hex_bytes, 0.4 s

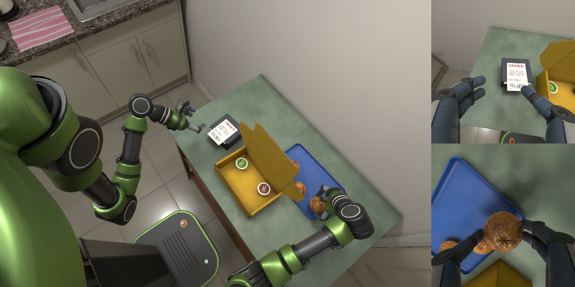R 408 890 160, -1 100 6, -13 6 -99, 59, tips 0 -39 146, 12 37 147, -12 37 147. L -68 764 465, 55 71 44, 63 0 -78, 59, tips 0 39 145, 12 -37 147, -12 -38 147. Base. Camera 1830, 1 90 43, 100 -1 0

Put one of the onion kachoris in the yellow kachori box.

54BB8469F8CF85381EA718008008008008008008008008008008047FF800800800876800800800800800800800800800800800800
